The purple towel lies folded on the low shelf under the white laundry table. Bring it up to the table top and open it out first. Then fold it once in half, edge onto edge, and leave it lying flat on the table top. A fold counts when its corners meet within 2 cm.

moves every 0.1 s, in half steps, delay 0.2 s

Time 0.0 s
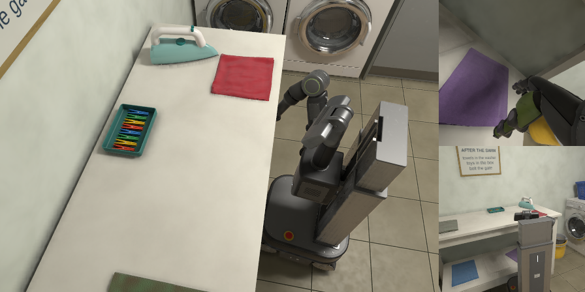C558 R515843474500600500405500531083t516498613i525600610m507602614r489602610l471598591e585734471

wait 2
R500498500r499492502l500498501
Rr498467499l501481506
Ri501500500r499447479l502457498
Rr500455457l503450476
Rr501479457l503467463
Rr501498473l501489470
Rr501501490l500500486
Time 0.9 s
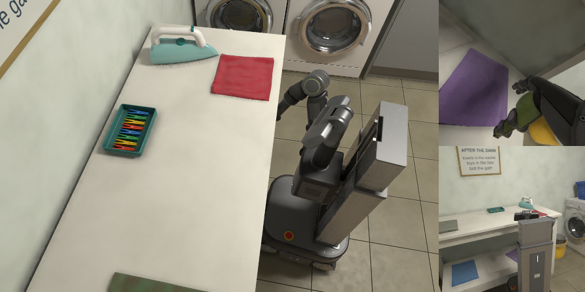C558 R515843474500600500405500531083t516498613i526600610m507602614r487549591l473555589e585734471

Rr500500497l500501495
R500502497
R496506489500494500500
R491516476498486499500e492516524
R486524462497480498500e487530540
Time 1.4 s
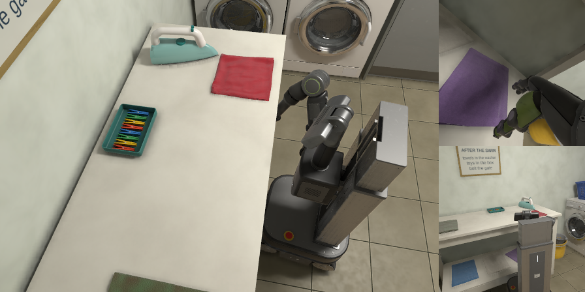C558 R515843474500600500405500531083t516498613i526600610m507602614r488546564l474544558e585734471

R483532450495474496500e485544554
R479536441494470498500e484558564
R476536442494468501500e488574569
R477534445495468504500e497584570
R477532457494472505500e506596568
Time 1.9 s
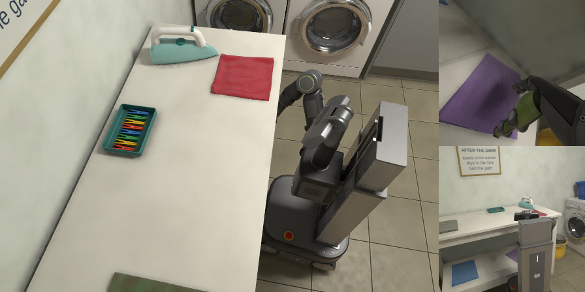C558 R511851462503600497400503509083t516498613i526600610m507602614r488546564l474544558e580747485

R479530474495478506500e518602562
R484528495498482506500e533602553
R491528516501488506500e543596540
R499528534505492504500e549584527
R506528545506496502500e552574517
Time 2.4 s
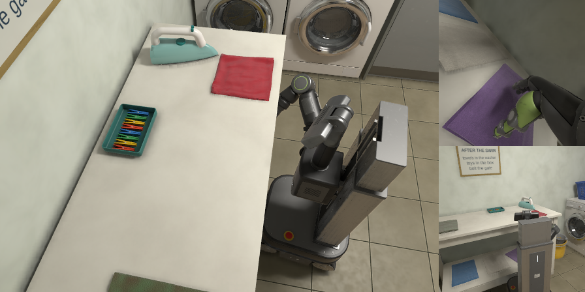C558 R506859455500600494401499488083t516498613i526600610m507602614r488546564l474544558e585771499

R514528548507498500500e553560510
R516524545507500498500e542546504
R515518536e534530501
R510510523504500498500e520516500
R504504508503500500500
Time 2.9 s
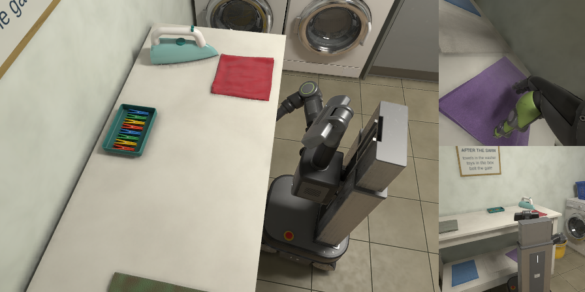C558 R508866466500600498401499486083t516498613i526600610m507602614r488546564l474544558e595784501

hold
R498498499
hold
hold
hold
hold
